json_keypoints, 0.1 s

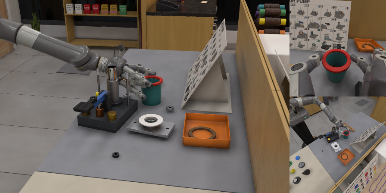R 656 382 101, 96 -2 -28, -2 -100 0, 85, tips 0 -59 176, 30 112 167, 0 50 178, -30 109 169. Base. Camera 812 -893 625, -12 90 -42, 99 13 -2
{"arm": {"points": [540.3, 383.5, 134.1, 656.5, 434.0, 100.9, 654.8, 329.1, 101.3], "thumb": [0.0, -58.5, 175.9], "index": [30.3, 112.4, 167.2], "middle": [0.0, 49.6, 177.7], "ring": [-30.3, 109.3, 169.3]}, "base": [0.0, 0.0, 0.000]}

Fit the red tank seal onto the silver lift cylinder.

{"arm": {"points": [540.3, 383.9, 154.9, 656.4, 426.7, 121.7, 654.9, 336.9, 122.1], "thumb": [0.0, -46.1, 175.8], "index": [30.3, 109.8, 169.1], "middle": [0.0, 35.0, 176.7], "ring": [-30.3, 109.5, 169.4]}, "base": [0.1, 0.0, 0.000]}
